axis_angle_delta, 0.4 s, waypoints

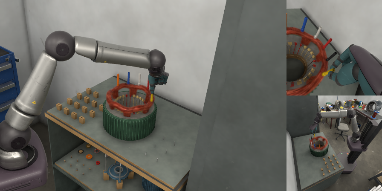R 656 66 242, 0 4 -100, 70 71 3, 0, tips 15 36 124, 16 54 126, 6 46 63, -10 43 56, -22 41 51. Base. Camera 18 -918 951, 43 72 -54, 88 -47 7

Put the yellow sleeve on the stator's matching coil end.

position: 0.0 0.0 0.0; rotation: -0.53 0.80 0.27 0.1; gripper: 0.8; thumb: 0.0 -0.8 0.0; index: -0.1 0.9 0.0; middle: 0.0 -0.1 0.2; ring: 0.1 0.0 0.1; little: 0.0 0.0 0.2
base: 0.0 0.1 0.0
